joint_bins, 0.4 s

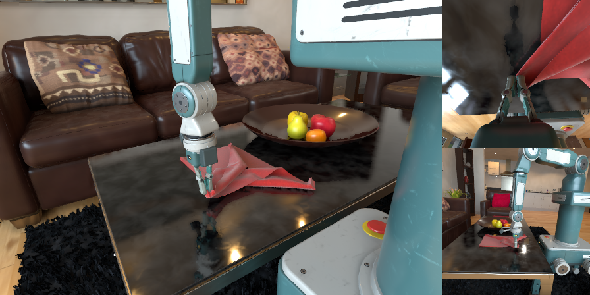R joints -18 80 97 -2 6 20, 410 126 485, -5 -2 -100, 0 -100 2, 2. Base. Camera -49 347 790, 80 -46 -38, -52 -85 -5

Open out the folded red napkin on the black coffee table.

124 135 123 132 128 128 1 128 128 128
